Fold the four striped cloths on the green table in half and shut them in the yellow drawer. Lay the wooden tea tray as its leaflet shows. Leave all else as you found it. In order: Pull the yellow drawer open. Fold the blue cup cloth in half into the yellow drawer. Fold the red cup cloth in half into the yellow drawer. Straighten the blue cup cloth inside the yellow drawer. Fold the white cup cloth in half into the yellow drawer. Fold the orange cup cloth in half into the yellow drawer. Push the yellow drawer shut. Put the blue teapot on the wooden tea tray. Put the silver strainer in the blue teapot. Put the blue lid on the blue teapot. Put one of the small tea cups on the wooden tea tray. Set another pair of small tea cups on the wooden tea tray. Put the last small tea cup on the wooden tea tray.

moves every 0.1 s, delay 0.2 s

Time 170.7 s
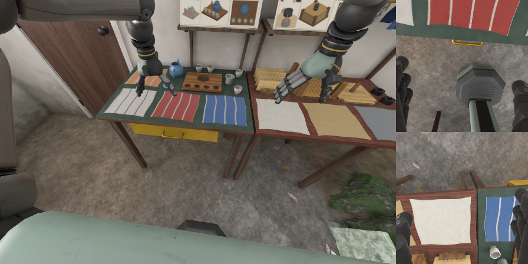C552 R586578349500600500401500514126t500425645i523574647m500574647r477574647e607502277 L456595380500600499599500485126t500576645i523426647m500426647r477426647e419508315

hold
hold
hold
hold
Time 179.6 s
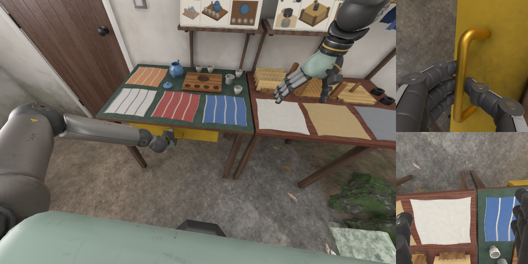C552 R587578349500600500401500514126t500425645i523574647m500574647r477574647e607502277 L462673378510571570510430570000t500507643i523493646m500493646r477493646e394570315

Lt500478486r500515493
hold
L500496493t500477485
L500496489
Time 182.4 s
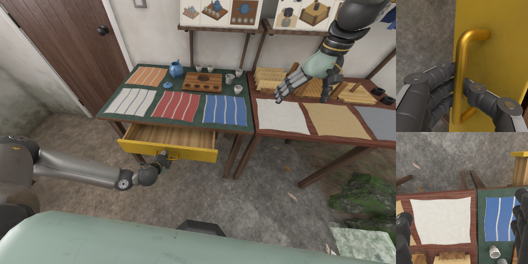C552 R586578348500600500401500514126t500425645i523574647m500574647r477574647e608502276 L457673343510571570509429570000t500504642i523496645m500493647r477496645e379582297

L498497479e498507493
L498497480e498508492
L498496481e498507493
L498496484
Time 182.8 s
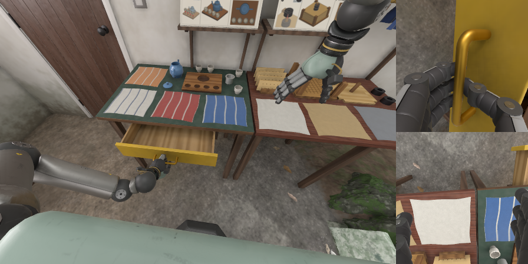C552 R587578348500600500401500514126t500425645i523574647m500574647r477574647e608502276 L456673337510571570509429570000t500504642i523496645m500493647r477496645e378585294

hold
hold
hold
L500497490
L499497488
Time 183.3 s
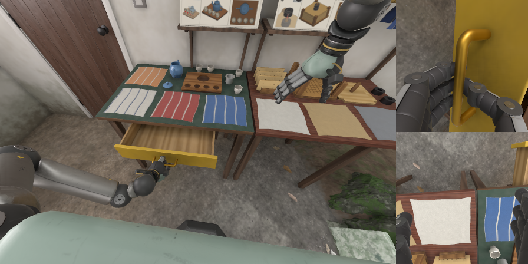C552 R587577348500600500401500514126t500425645i523574647m500574647r477574647e608502276 L456673335510571570509429570000t500504642i523496645m500493647r477496645e378587293

L499496486e499503495
L499496485e498504494
L499497485e499505495
L499496485e499504495
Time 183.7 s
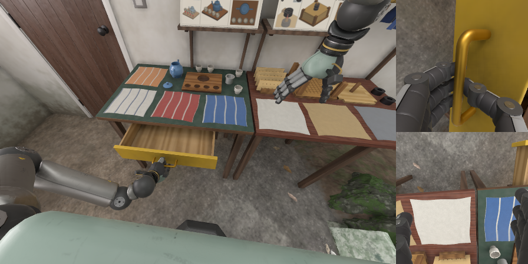C552 R587578348500600500401500514126t500425645i523574647m500574647r477574647e608502276 L456673333510571570509429570000t500504642i523496645m500493647r477496645e378588292

L499496485e499504495
L499496485e499504495
L499496486e499505494
L499497485
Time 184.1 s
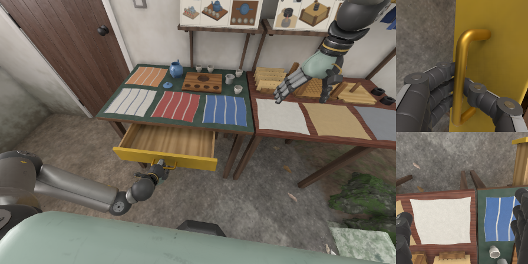C552 R587578348500600500401500514126t500425645i523574647m500574647r477574647e608502276 L455673331510571570509429570000t500504642i523496645m500493647r477496645e378590290

L499496485
L499496485
L499497486
L499496486e499505493
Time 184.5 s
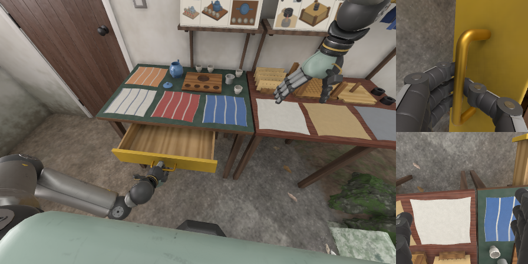C552 R587578348500600500401500514126t500425645i523574647m500574647r477574647e608502276 L455673328510571570509429570000t500504642i523496645m500493647r477496645e378592289

L499496485e498506492
L499497485e499506493
L499496486e500505494
L499496485e499504494
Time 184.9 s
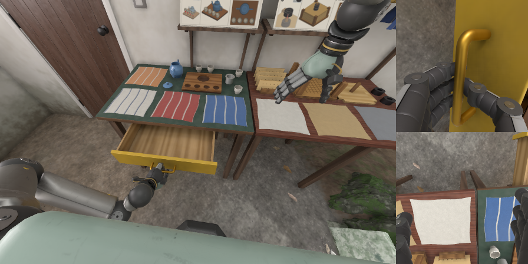C552 R587578348500600500401500514126t500425645i523574647m500574647r477574647e608502276 L455673326510571570509429570000t500504642i523496645m500493647r477496645e378594287

L499497486e500504494
L499496486e500505494
L499496485e499505494
L499496485e499504493
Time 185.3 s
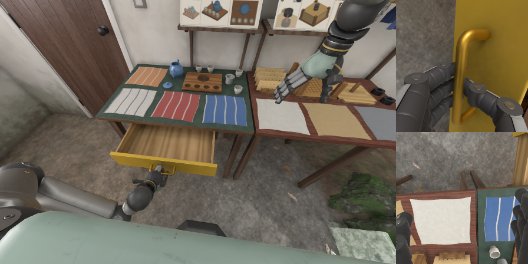C552 R587578348500600500401500514126t500425645i523574647m500574647r477574647e608502276 L454673324510571570509429570000t500504642i523496645m500493647r477496645e378596285

L499496486e499504493
L499497486e500504494
L499496486e500504494
L499496485e499504493
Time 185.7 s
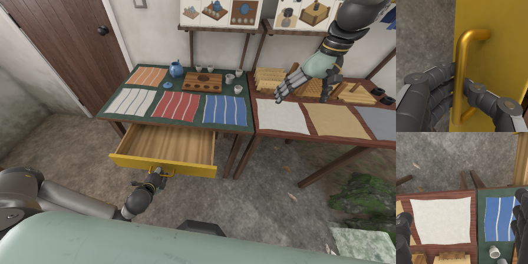C552 R587578348500600500401500514126t500425645i523574647m500574647r477574647e608502276 L454673321510571570509429570000t500504642i523496645m500493647r477496645e377598283

L499497485e499505493
L499496485e499504493
L499496486e499504492
L499496486e499504492
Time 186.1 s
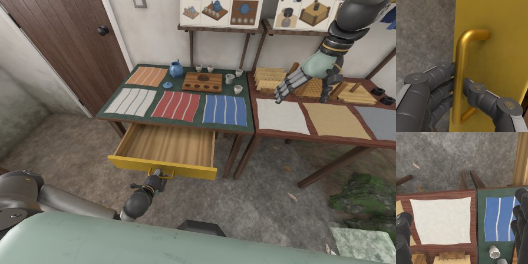C552 R587578348500600500401500514126t500425645i523574647m500574647r477574647e608502276 L453673318510571570509429570000t500504642i523496645m500493647r477496645e377599281

L499497486e499504493
L499496486e499503492
L499496485
L499496485
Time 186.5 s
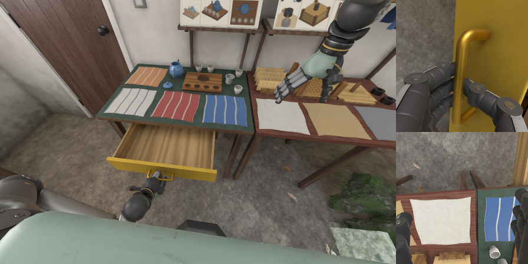C552 R587578348500600500401500514126t500425645i523574647m500574647r477574647e608502276 L453673316510571570509429570000t500504642i523496645m500493647r477496645e377601277

L499496486
L499496486
L499496485e498504490
L499496485e498505488
